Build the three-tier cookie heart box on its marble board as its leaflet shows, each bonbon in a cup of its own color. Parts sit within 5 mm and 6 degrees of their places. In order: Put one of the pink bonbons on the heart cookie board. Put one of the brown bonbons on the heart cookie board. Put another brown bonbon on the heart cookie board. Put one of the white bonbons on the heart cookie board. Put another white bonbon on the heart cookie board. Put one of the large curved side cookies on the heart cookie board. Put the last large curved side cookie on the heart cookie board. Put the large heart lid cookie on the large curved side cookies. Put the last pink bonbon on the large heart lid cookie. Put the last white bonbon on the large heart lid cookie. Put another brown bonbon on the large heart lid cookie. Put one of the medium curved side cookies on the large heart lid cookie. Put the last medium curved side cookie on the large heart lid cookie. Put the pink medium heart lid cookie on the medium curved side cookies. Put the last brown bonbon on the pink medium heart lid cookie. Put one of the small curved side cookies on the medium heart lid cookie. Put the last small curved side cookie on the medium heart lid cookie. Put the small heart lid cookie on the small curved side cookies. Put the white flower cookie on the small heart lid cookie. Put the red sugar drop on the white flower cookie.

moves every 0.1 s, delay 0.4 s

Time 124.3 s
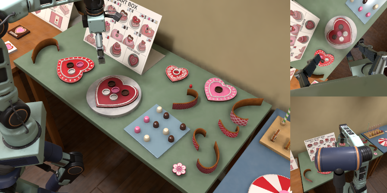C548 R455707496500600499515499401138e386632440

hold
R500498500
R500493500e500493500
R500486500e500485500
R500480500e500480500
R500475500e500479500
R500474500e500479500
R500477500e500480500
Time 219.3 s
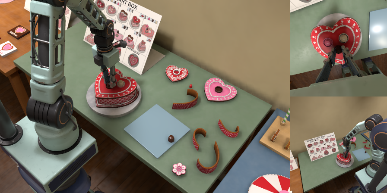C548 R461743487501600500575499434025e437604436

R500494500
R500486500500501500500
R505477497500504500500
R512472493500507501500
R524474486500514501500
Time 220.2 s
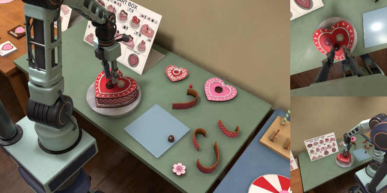C548 R465732485501600500569500428033e436602429

R544505472499528500500
R543507472499529500500
R542508471499529500500e514505511
R542509471500528499500
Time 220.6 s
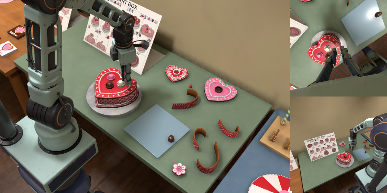C548 R482728474500600500536500407018e437600423

R541511471500528499500
R541512470500529499500
R540512469500529500500
R539512469500528500500
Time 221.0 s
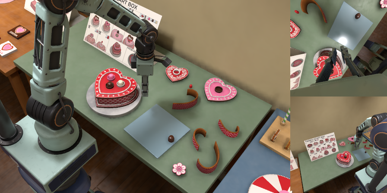C548 R501731461499600500493500400018e444602427

R539513469499529499500
R539514469499529499500
R539514468500529499500
R538514467500529499500
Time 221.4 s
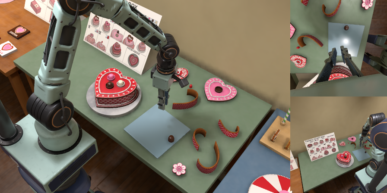C548 R519736448499600500451500413018e454606432

R537514467500529499500
R536513467500529500500
R537513465500529500500
R536513465500530499500
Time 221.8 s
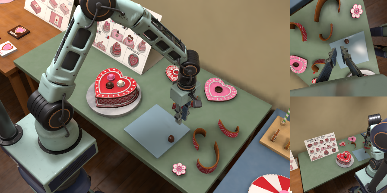C548 R536742434499600500418499442018e467614435

R535512466500529499500
R532510468500527499500
R528508470499525499500
R520504478500518499500
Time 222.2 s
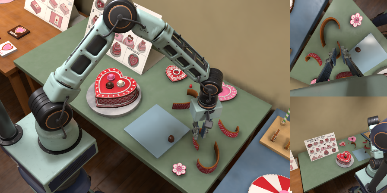C548 R552748419498600500401498484018e482624435

R513501487500511499500
R506500494500505499500
hold
hold
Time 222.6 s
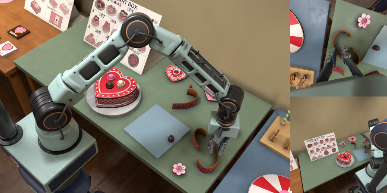C548 R565753406499600500403499523018e494635432

hold
R500505500
R500511500499500500500
R499516500
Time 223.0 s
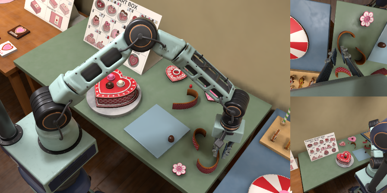C548 R567753403500600501405499530018e496638431

R499517501499499500500
R500514500
R500510499500500500500
R500506499
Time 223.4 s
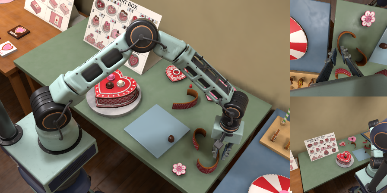C548 R567756403500600500405500530018e497639431

R500503500
hold
hold
R500500500500500500489
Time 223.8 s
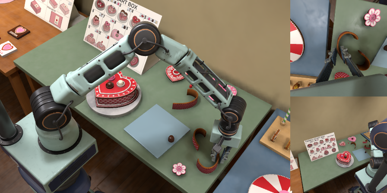C548 R567761403499600499404500529018e499642431

hold
hold
hold
hold
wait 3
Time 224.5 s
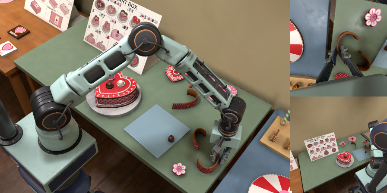C548 R567762403500600499404500529018e499642431

R500494501
R499486502500499500500
R495476508500494500500
R489468515500488500500
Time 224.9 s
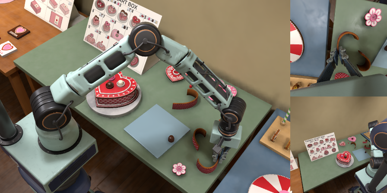C548 R567762403500600499404500529006e499643431

R483466524500481500500
R478468531500475500500
R475473535500472501500
R473478535500471501500
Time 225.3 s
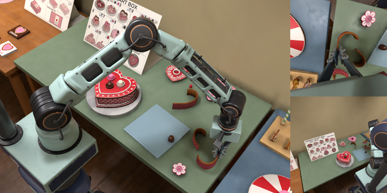C548 R565754405500600499403500523006e496639432

R471481536500469501500
R470483536500469500500
R469485536500469500500
R468487535500470501500
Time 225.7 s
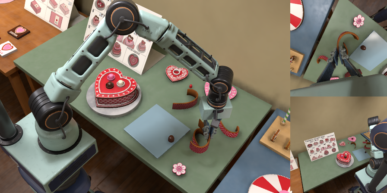C548 R557742417500600499400500491006e484626435

R467488534500470501500
R466489533500470501500
R464490534500469501500
R464492533500469501500
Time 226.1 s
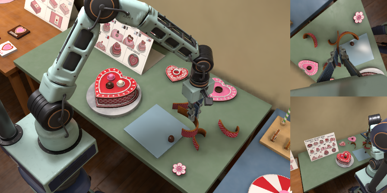C548 R544735433501600499415501447006e470615435

R462493532500469501500
R461493531500469501500
R461494530500470500500
R460495530500470500500
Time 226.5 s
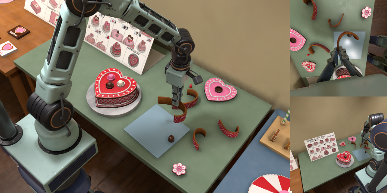C548 R527729450501600499453500411006e458609433

R460496529500470501500
R459497528500470501500
R458499527500471501500
R458499527500471501500
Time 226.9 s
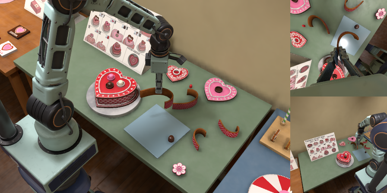C548 R510726463501600499499499400006e449604429

R458500526500471501500
R456502525500471501500
R456504524500471500500
R456505524500472500500
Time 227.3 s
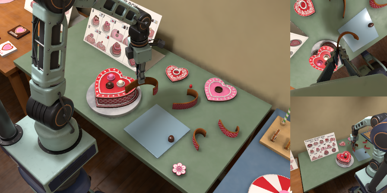C548 R492725476501600499543499410006e442602427

R455508523500473501500
R457512521500474501500
R461517518501476501500
R468520515501481501500
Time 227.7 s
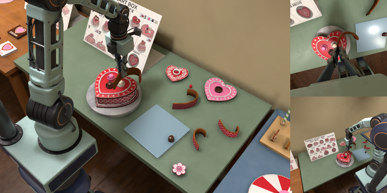C548 R473727487501600499578499437006e438601428

R481518509500489500500
R492514504500495500500
R498507501
R500502500
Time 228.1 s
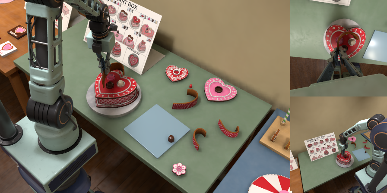C548 R455733495501600499596499470006e435603433

hold
hold
R500501500
R500502500501500500500
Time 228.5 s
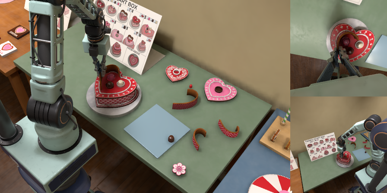C548 R451738497501600499598499478006e436604438

R500504500
R500504500
R500504499
R500504500
R500504500
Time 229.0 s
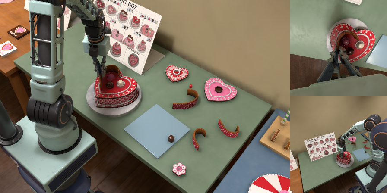C548 R451738497500600500597500478006e436605438

hold
R500501500500500500510
R500500500
hold
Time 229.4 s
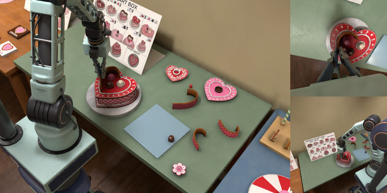C548 R451740497500600500597500478006e436605439

hold
hold
hold
hold
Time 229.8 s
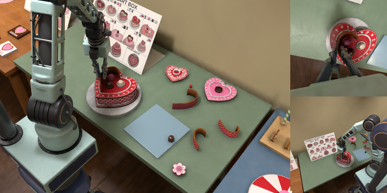C548 R451741497500600500597500478016e436605439

R500493500
R500485500
R502474499
R507467498500502500500
R517469496500505500500
R529477493500508500503
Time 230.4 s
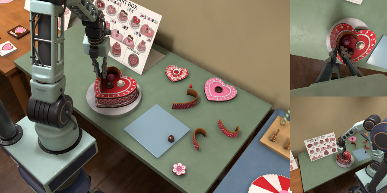C548 R451739497500600500597500478016e436605438

R541489490499510501500
R549500488499513501500
R552509488500514500500
R552513488500513499500
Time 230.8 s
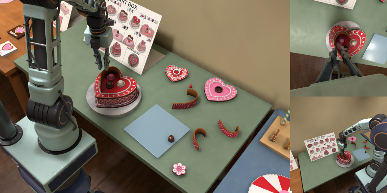C548 R455727496501600501597500474016e434602430

R551515488500513499500
R550517489500513499500
R549519488500513500500
R549520488500513500500
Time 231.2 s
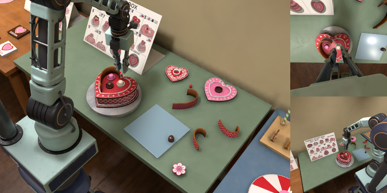C548 R475726491500600500590501457019e439602430

R549521488500513499500
R549521488500513499500
R549520489500513499500
R549520489500513499500
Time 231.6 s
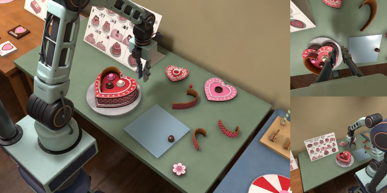C548 R500734485499600500579501438019e450607437

R550520488500513499500
R549519488500513499500
R546516489500512499500
R541513491500511500500
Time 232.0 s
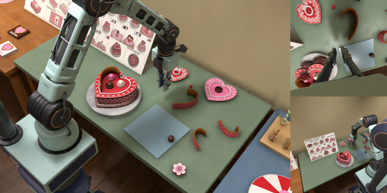C548 R521743480499600500565500424019e463615443

R530508493501508499500
R519504495501505499500
R508500498
hold
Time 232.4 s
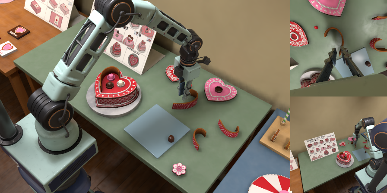C548 R542751475499600499549500413019e477626446

hold
R500499500
hold
hold
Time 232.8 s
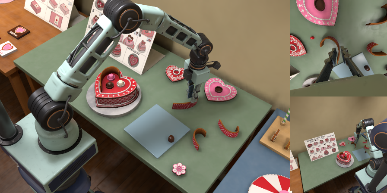C548 R549753473499600500543500410019e483632446

R500505501
R500511501
R500515501499500500500
R500516500
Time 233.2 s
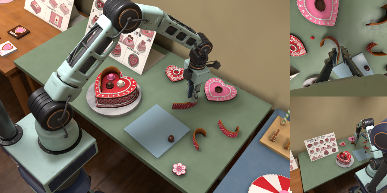C548 R549753473499600500544500410019e483631446

R499514500
R499510500
R500506500
hold
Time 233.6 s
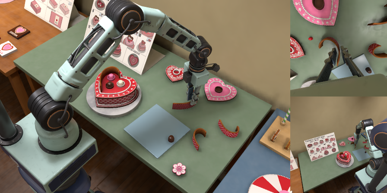C548 R549757474499600499544500410019e484634447

R500501500
R500500500500500500488
hold
hold
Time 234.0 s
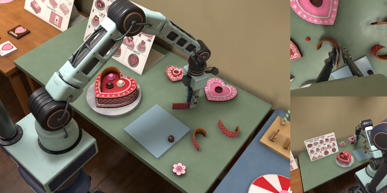C548 R549762474499600499544500410019e485636448

hold
hold
hold
R499494500
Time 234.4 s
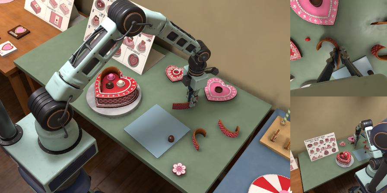C548 R549762474499600499544500410009e485636448

R497485500
R489474501
R479466502
R467465502500501500500
R458469502
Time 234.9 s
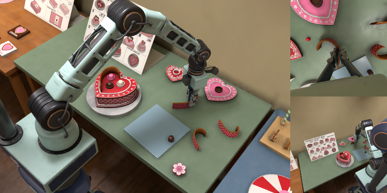C548 R548760474499600499544500410006e485636448

R452475503
R449480504
R447484504
R446486503499501501500
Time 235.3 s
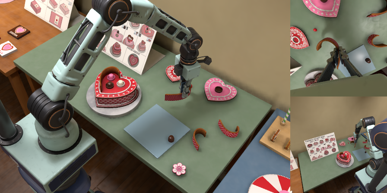C548 R537746474500600500543500410006e476625445

R445489504
R445491504
R446494504500501501500
R446496504
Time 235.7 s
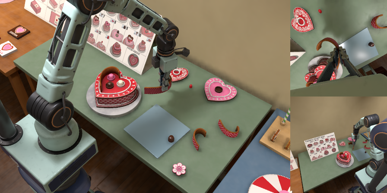C548 R515737476500600499543499410006e459612441

R448500503
R455503503
R469507502
R484508501
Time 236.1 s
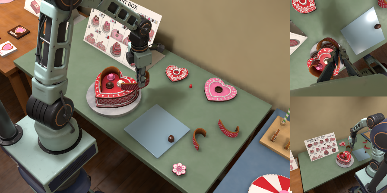C548 R491734478500600499541499409006e445605434

R493505501
R498501501
hold
hold
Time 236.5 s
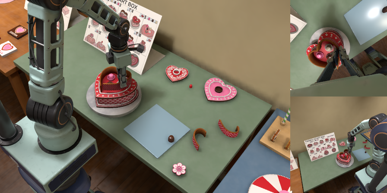C548 R474736479500600499541499409006e438602430

hold
R499502501500501500500
R498504501
R498505501
R498504501500500499500
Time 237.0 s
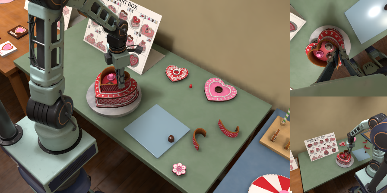C548 R473736479500600499541499409006e438602430

R499504500
R500504500
R501505500
R500504500
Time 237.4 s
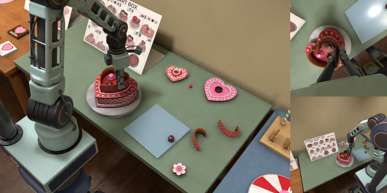C548 R473738479500600499540499409006e438603432

R500503500
R500502500500500500510
hold
R500500500
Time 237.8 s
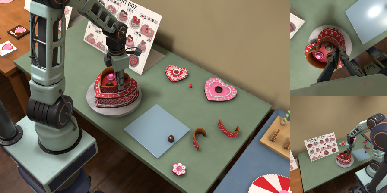C548 R473740480501600499540499409006e439603433

hold
hold
hold
hold
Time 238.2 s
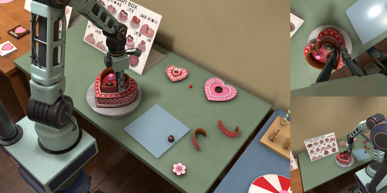C548 R473741480501600499541499409017e439603434

hold
R500493500
R500484500
R500474500
R501469500
R510476501
R521489503500500500529
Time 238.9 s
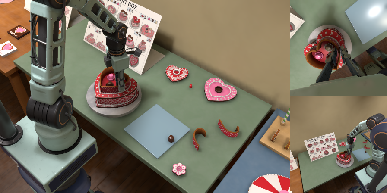C548 R473739480501600499540499409016e438603433

R536502506500500499500
R547509507
R553513508501500498500
R553515509
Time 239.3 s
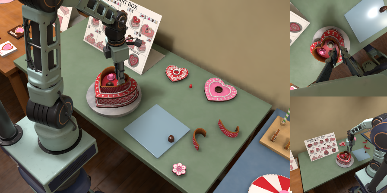C548 R473729480501600500541499409016e436600425

R553515508501501497500
R554516508501501497500
R553516508502500497500
R553516508
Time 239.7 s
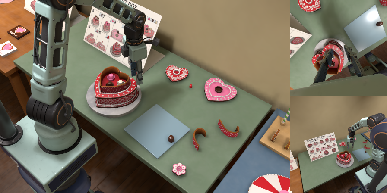C548 R493731483502600500540499409045e444604434

R554516508501500497500
R553516509501500497500
R552516509502500497500
R552516509
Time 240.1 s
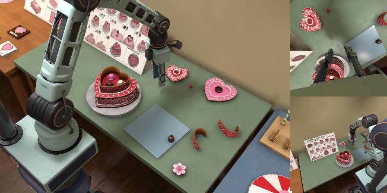C548 R516738486504600501540499408045e457613444

R553515508501500498500
R554515509501500497500
R554514509502501497500
R553513509502501497500
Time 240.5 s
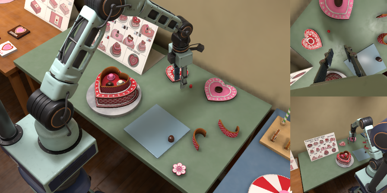C548 R539745490507600502540499408045e472625450

R550511508
R546508508501500497500
R534505507
R520502504
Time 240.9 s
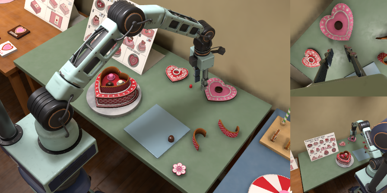C548 R560751492509600503540499408045e487643453

R509500502
R503500502501500499500
hold
hold
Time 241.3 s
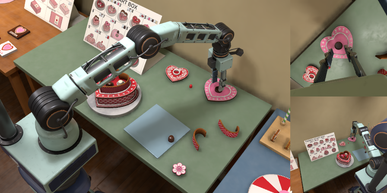C548 R581755495511599504539499408045e498664453

hold
hold
R500504500
R500508500
